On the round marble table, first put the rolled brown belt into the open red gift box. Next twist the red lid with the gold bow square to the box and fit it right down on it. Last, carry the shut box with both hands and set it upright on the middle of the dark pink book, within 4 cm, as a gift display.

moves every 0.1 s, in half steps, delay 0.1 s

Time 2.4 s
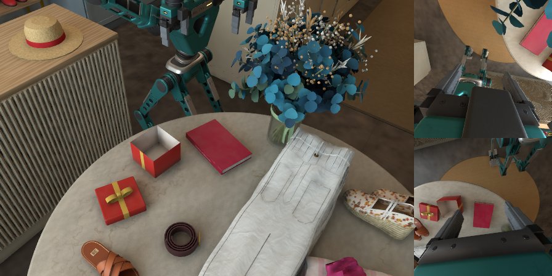C546 R477665531500600500560500580094e408630547 L541673570500600500441500420094e577634633

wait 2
R501500496500504497500
R503500487499512494500
R506498477500520490500
R506498467500526487500e493516489
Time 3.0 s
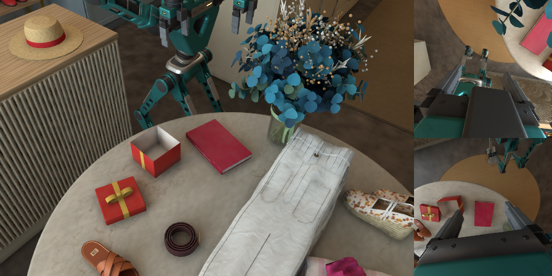C546 R478665528504600500566497575094e407630547 L541673570500600500441500420094e577634633

R507498457501534483500e488524486
R508500448501542480500e488526486
R509500438500550477500e488528486
R506502428503556474500e487532484
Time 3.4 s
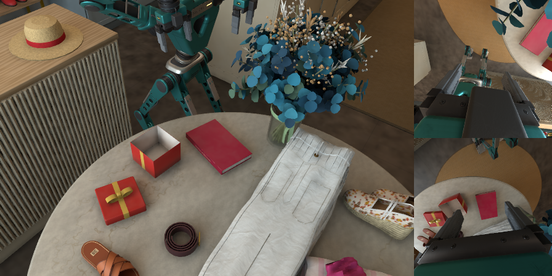C546 R479665518516599498582487555094e406634544 L541673570500600500441500420094e577634633

R504504418507560472500e487536482
R501508409511566470500e489540478
R498514401514572470500e490544477
R494522395514576470500e492548475
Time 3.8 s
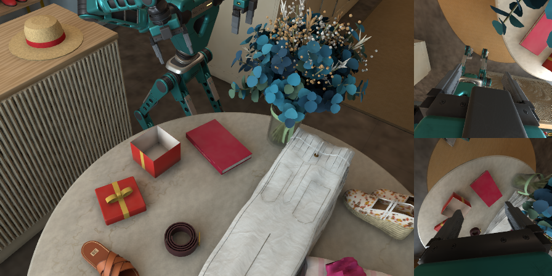C546 R480666500535593492593466510094e403642540 L542673570500600500441500420094e577634633

R492530388517580470500e496548473
R489538383521582468500e500550472
R485548381522582469500e504550470
R483560381524584470500e509548469
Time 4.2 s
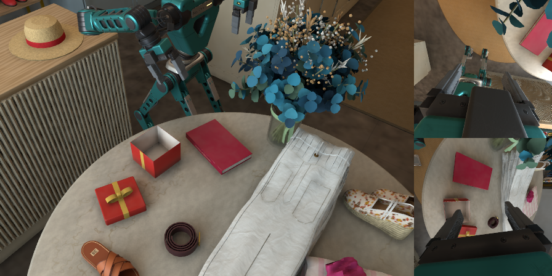C546 R478674475548586480571449451094e402653534 L542673570500600500441500420094e577634633

R484568382525584472500e515546468
R485576385525584472500e518548468
R485582391524582473500e524550463
R487584398521578473500e526542467
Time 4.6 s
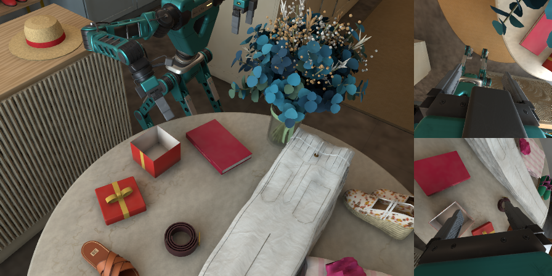C546 R474692447548580464507456411094e407667525 L541673570500600500441500420094e577634633

R492584404519576477500e532538467
R493584410515574478500e535536466
R498580416512568479500
R500572423506564479500
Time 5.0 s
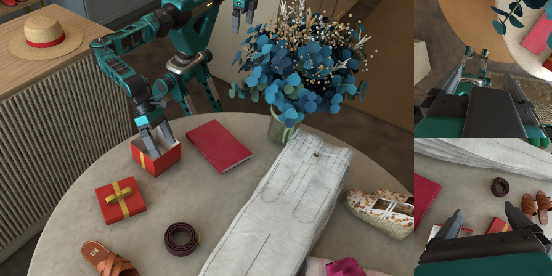C546 R473708429539578452458469415094e413673519 L542673570500600500441500420094e577634633

R504562428502560481500e543522473 Le502500501
R509550435499554482500e544516474
R512536438494550482500e546510475
R512530443491544482500e544506477
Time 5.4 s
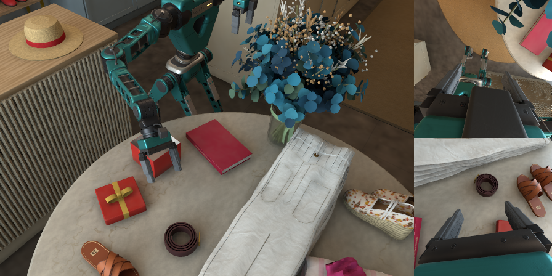C546 R475720414527575439422480440094e423678513 L541673570500600500441500420094e577634633

R514516447488538483500
R516504451485534483500
R518496458485528483500e538498484
R518488461484524485500e538492487
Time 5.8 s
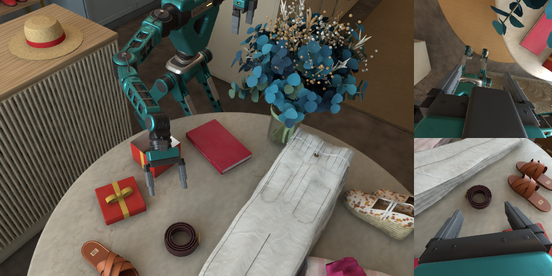C546 R478723403518566427407487466094e433680508 L542673570500600500441500420094e577634633

R519478464484520485500e536494490
R519480469486516486500e533496491
R516478474486512489500e529496490
R516476477488508490500e524494496
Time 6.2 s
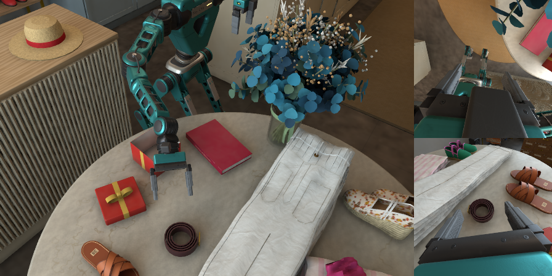C546 R482719395514555418402494480094e441679506 L542673570500600500441500420094e577634633

R514478483489506491500e518494497
R513482487492506494500e518496497
R509486489494504495500e514496496
R505490494
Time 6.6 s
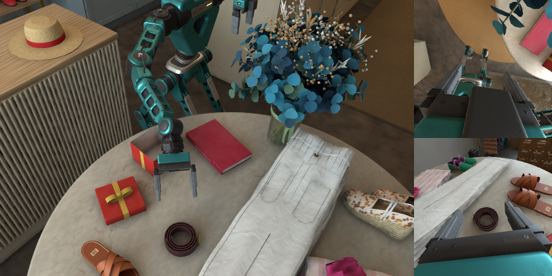C546 R485715392513548413401499485094e446678505 L542673570500600500441500420094e577634633

R500494497498500499500
hold
hold
R500502500
R500508500 L500508500
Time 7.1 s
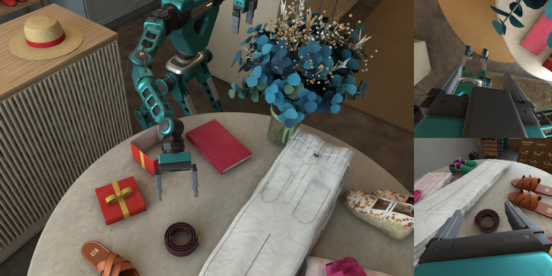C546 R486714391513547413401500485094e447677505 L541673570500600500441500420094e576635633

R500520500e500522500 L500522500e500518500
R500536500e500538500 L500536500e500536500
R500548500e500544500 L500546500e500544500
R500550500e500546500 L500550500e503546500
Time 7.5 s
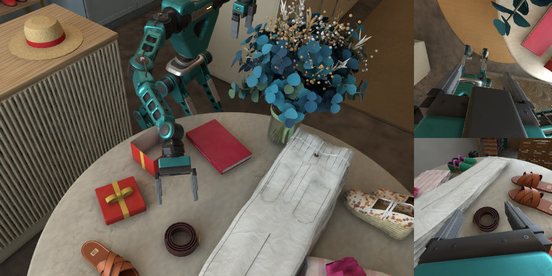C546 R486720391513547413401500485094e447682505 L541679570500600500441500420094e577639633

R500548500e500546500 L500548500e503544500
R500540500e500540500 L500540500e500540500
R500540500e500538500 L500538500e500540500
R500540500e500540500 L500538500e500540500
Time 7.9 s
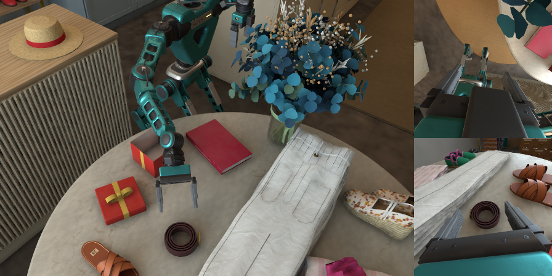C546 R486730391513547413401500485094e447691505 L541689570500600500441500420094e577648633

R500538500e500540500 L501538498e500538500
R502536501e500536500 L500536500e500536500
R500536500e500534500 L500536500e500536500
R500536500e500536500 L500538500e500538500
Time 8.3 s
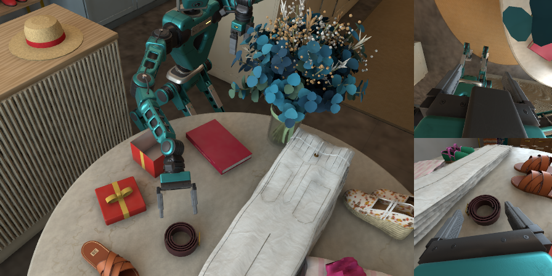C546 R486738391513547413401500485094e447700505 L541697570500600500441500420094e577657633

R500534500e500538500 L500534500e497538500
R500524500e497534500 L500524500e494534501
R500512500 L500512500
R500502500
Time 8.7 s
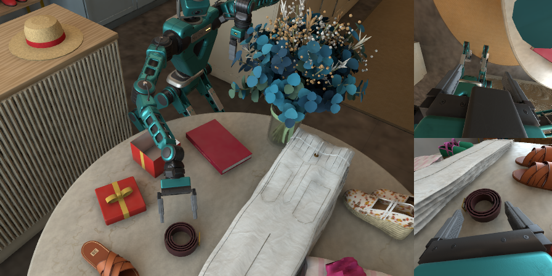C546 R486745391513547413401500485094e447708505 L542704570500600500441500420094e577665633

hold
L500502500
hold
R500502500
R501512496501504498500
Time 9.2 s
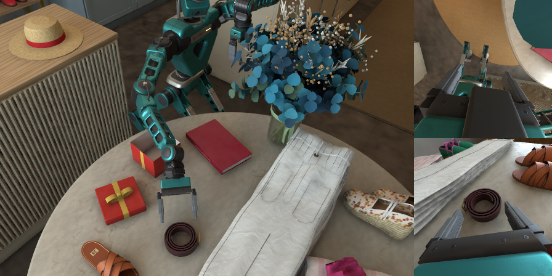C546 R486745391513547413401500485094e447708505 L542704570500600500441500420094e577665633

R502526488503508500500
R504530485503510500500
R504528485503510500500
R502520488
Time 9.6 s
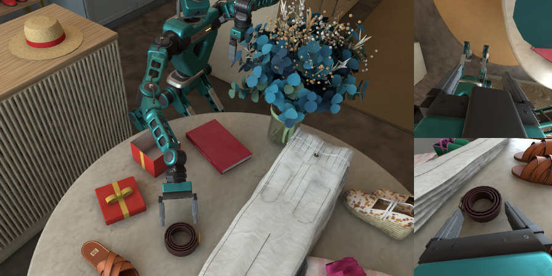C546 R486750389508549413400501491094e457711504 L542704570500600500441500420094e577665633

R502514491
R499508492
R501506493
R499506494
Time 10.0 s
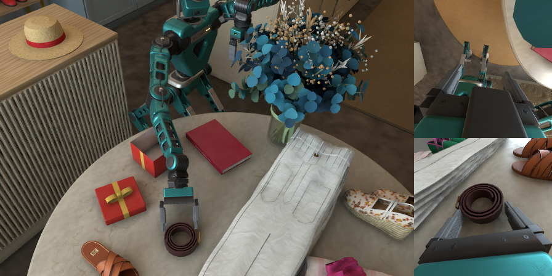C546 R487752387507549413400501492094e462714504 L542704570500600500441500420094e577665633

hold
hold
R500502500500500500497
L500500500
hold
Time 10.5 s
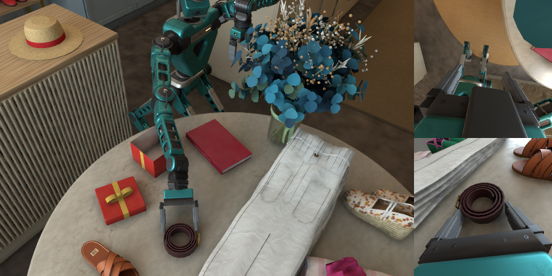C546 R487753386507549413400501492094e465715505 L542704570500600500441500420094e577665633

hold
hold
hold
R500500500502500501497
hold
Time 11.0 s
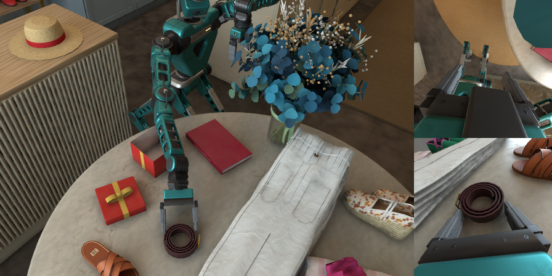C546 R487753386507549413400501492092e465715505 L541704570500600500441500420094e577665633

R500500500500500500497
R500500500
R500500500500500500497
hold
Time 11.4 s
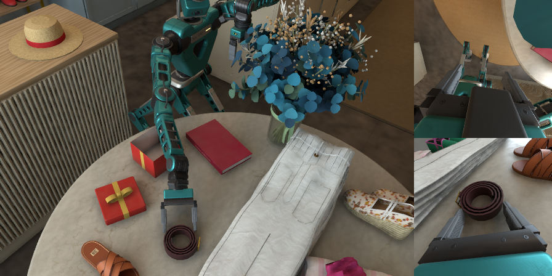C546 R487753386507549413400500492087e465715505 L541704570500600500441500420094e577665633

hold
R501500508503500500500
R499500520507500501500
R497498536514500501500
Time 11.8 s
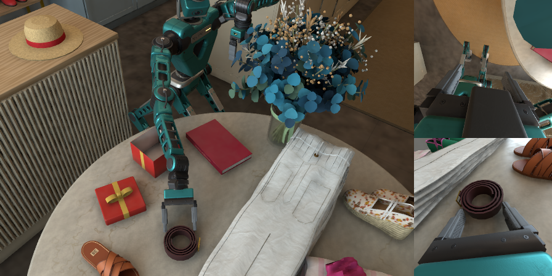C546 R487753387507550414400501492084e463714505 L542704570500600500441500420094e577665633

R497500552519500502500
R497500562522500502500
R497500567524500502500
R499498566524500502500
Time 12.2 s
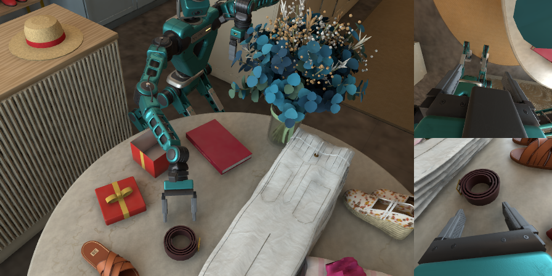C546 R486753397506560421400500492084e448708505 L542704570500600500441500420094e577665633

R498498560523500500500
R500500548520500501500
R501500534514500501500
R501498518
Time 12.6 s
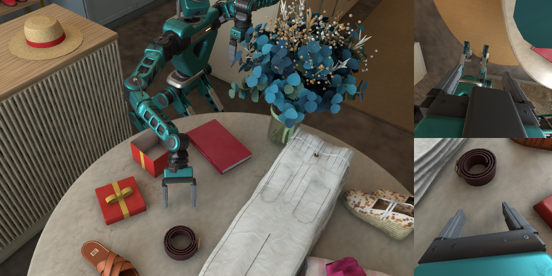C546 R485752410505573431400500493084e439706507 L541704570500600500441500420094e577665633

hold
hold
hold
hold
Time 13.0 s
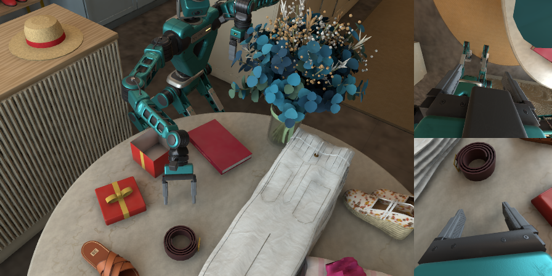C546 R485752413505574433400500493084e437705507 L541704570500600500441500420094e577665633

R500492490496484517497
R499482482492468535500
R499478476489458542497
R499478476488454547500
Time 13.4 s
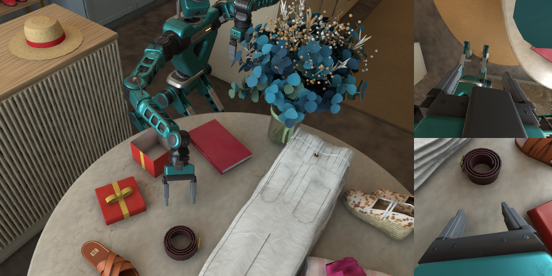C546 R485749409503572431406478473079e440705506 L542704570500600500441500420094e577665633

R498482473486454550497
R501486470486454550500
R499490469487454548497
R499494469487454548500
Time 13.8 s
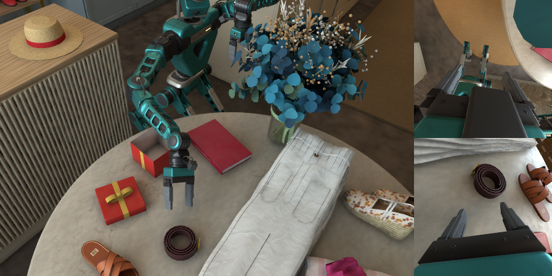C546 R485746404503566425430448451073e442704506 L541704570500600500441500420094e577665633

R501500467486454550497
R502504466486454550500e524498496 Le500500500
R500508464487454548497
R502508466488456547500
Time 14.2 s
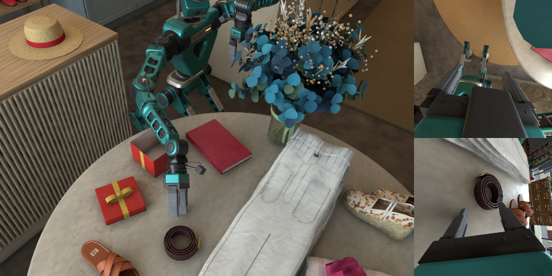C546 R485746396507559420474423441067e446705505 L542704570500600500441500420094e577665633

R501512473490464538497
R499508482493476525500
R499504492496488512497
hold
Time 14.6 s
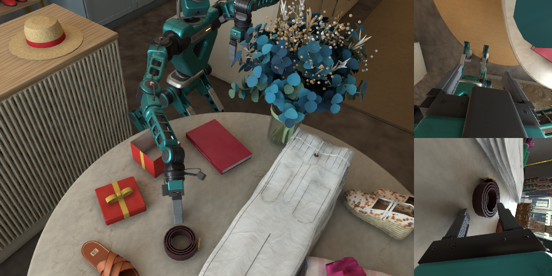C546 R485748391511556418507417444061e453707504 L542704570500600500441500420094e577665633

R500500500500500500497
hold
R500500500500500500497
hold
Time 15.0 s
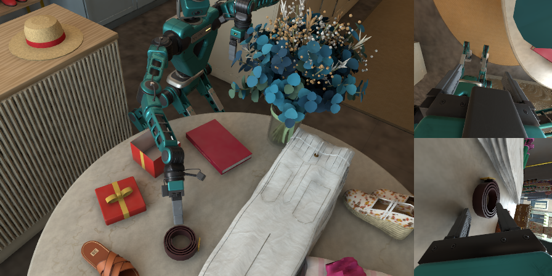C546 R486748391512556418508417445055e453707504 L542704570500600500441500420094e577665633

R500500500500500500497
hold
R500500500500500500497
hold
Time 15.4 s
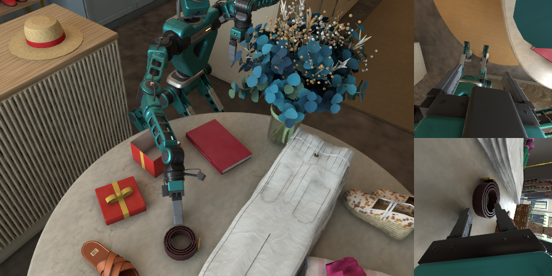C546 R486748391512556418508417445049e453707504 L542704570500600500441500420094e577665633

R500500500500500500497
hold
R500500500500500500497
hold
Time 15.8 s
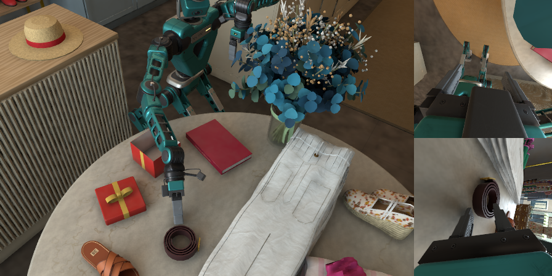C546 R486748391512556418508417445043e453707504 L542704570500600500441500420094e577665633

R500500500500500500497
hold
R500500500500500500497
hold
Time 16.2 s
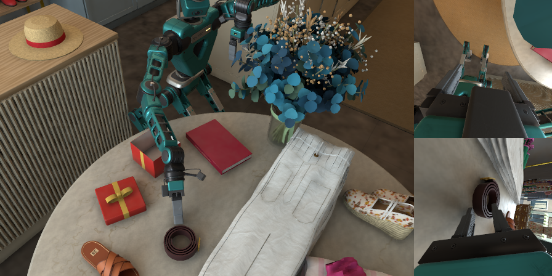C546 R486748391512556418508417445037e453707504 L541704570500600500441500420094e577665633

R500500500500500500497
hold
R500500500500500500497
hold
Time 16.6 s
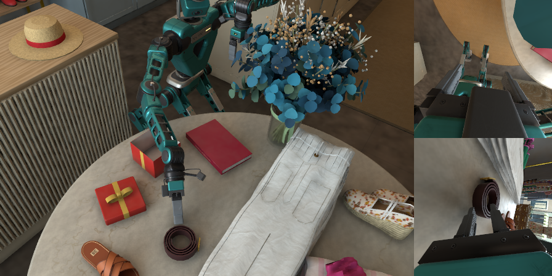C546 R486748391512556418508417445031e453707504 L542704570500600500441500420094e577665633

R500500500500500500497
hold
R501504496500500500497
R503512490
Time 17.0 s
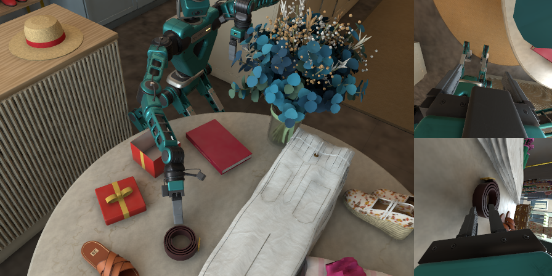C546 R486748391512556418508417445025e454708504 L541704570500600500441500420094e577665633

R503518490500500500497
R501516493
R500510497
R501504498
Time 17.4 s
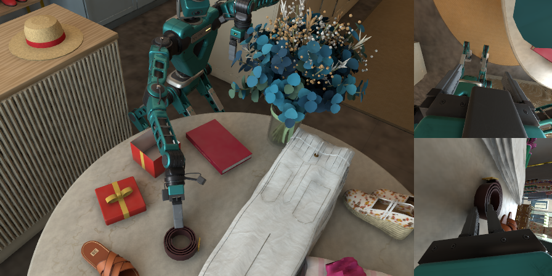C546 R486751389512556418508417445022e458710504 L541704570500600500441500420094e577665633

hold
hold
R500504500502500501497
hold
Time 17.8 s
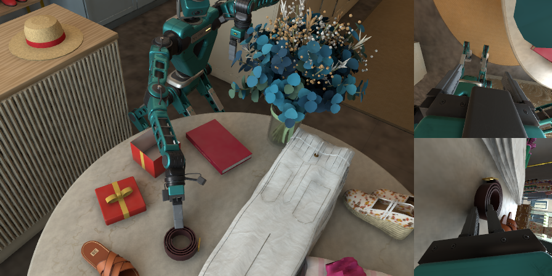C546 R486751389512556418508417445022e459711504 L541704570500600500441500420094e577665633

hold
hold
hold
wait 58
R501504506
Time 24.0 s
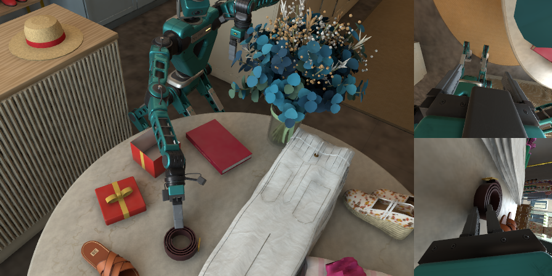C546 R486751389512556418508417445019e460711504 L542704570500600500441500420094e577665633

R502504510
R500504516
R501504521
R500504523
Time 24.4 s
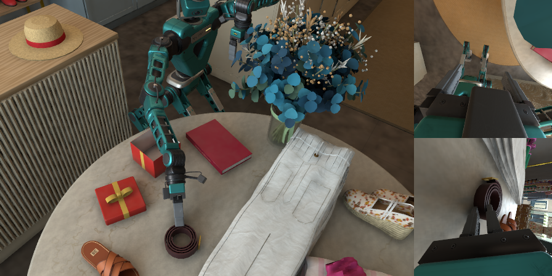C546 R486751391511556418508417445019e455709504 L542704570500600500441500420094e577665633

R500504523
R500504523
R501504518
R500504510
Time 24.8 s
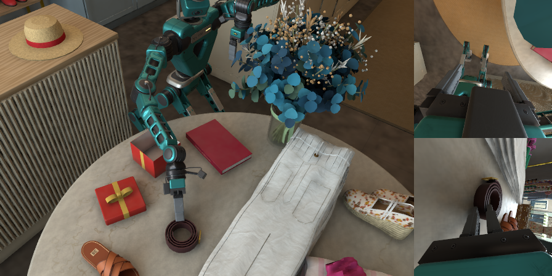C546 R486751396511556418508417445019e447707505 L541704570500600500441500420094e577665633

R499504504
hold
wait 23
R499504502500500500500
hold
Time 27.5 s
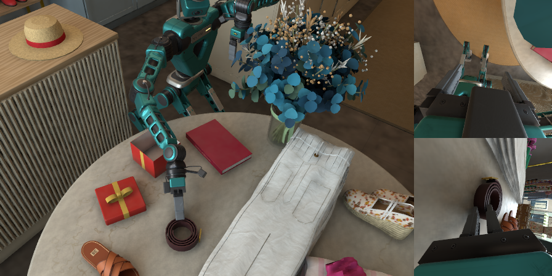C546 R486751396511556418508417445019e445706505 L542704570500600500441500420094e577665633

hold
hold
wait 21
R501504508503502500500
R502504517504504501500
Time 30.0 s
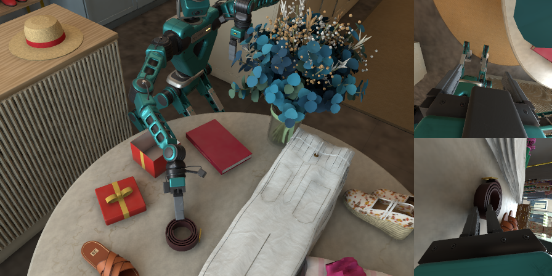C546 R486751397512555418508417445019e445706505 L542704570500600500441500420094e577665633

R503504525506508502500
R504504534507510501500
R506506543507512501500
R508504550507514501500
